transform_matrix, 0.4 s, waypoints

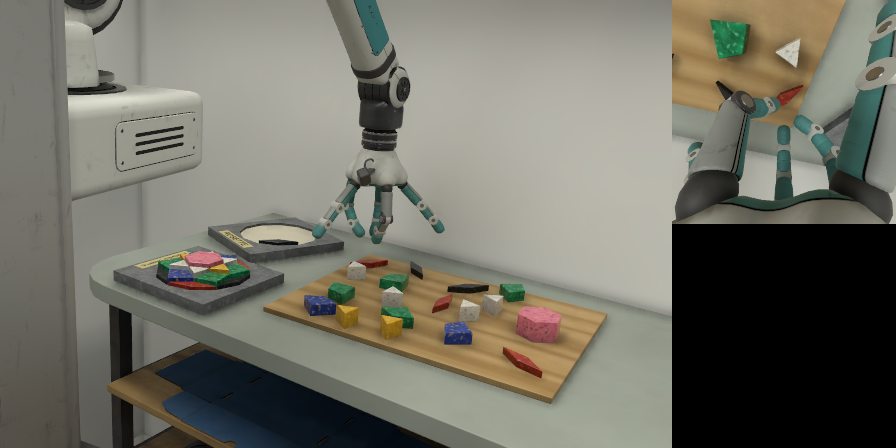R 665 -127 74, 0 0 -100, 72 69 0, 27, tips 0 -22 147, 113 -36 129, 13 17 146, -13 18 146, -113 -37 129. Base. Camera -445 -509 416, 89 36 -27, 39 -92 7
matrix: -0.689 0.725 0.001 0.665 0.725 0.689 0.002 -0.127 0.001 0.002 -1.000 0.074; gripper: 0.027; thumb: 0.000 -0.022 0.147; index: 0.113 -0.036 0.129; middle: 0.013 0.017 0.146; ring: -0.013 0.018 0.146; little: -0.113 -0.037 0.129
base: 0.000 0.000 0.000

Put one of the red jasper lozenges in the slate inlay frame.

matrix: -0.689 0.725 0.000 0.665 0.725 0.689 0.002 -0.127 0.001 0.002 -1.000 0.032; gripper: 0.026; thumb: 0.000 -0.020 0.147; index: 0.113 -0.036 0.130; middle: 0.013 0.018 0.146; ring: -0.013 0.017 0.147; little: -0.112 -0.037 0.130
base: 0.000 0.000 0.001
